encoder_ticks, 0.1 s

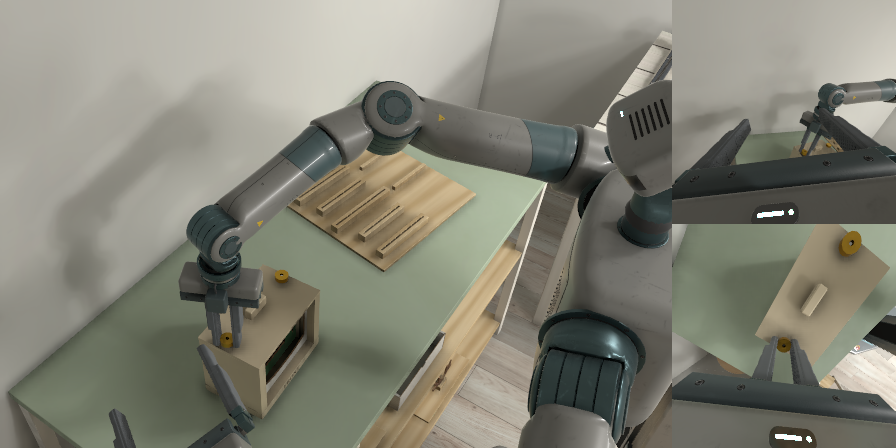R joints 104 -15 -116 58 -61 73 138, 633 191 184, 0 0 -100, -95 -30 0, 24. L joints -13 68 34 117 -63 40 -10, 570 437 408, 77 -63 -11, -54 -74 41, 128. Torso joints 724. Base. Camera 179 840 1223, 27 -67 -70, -91 -40 4
3236,1874,726,2704,1350,2881,3620,24,1901,2826,2435,3377,1328,2507,1937,128,724,0,0,2048

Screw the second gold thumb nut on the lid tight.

3236,1873,726,2703,1351,2882,3620,36,1901,2825,2435,3377,1328,2508,1937,128,724,0,0,2048
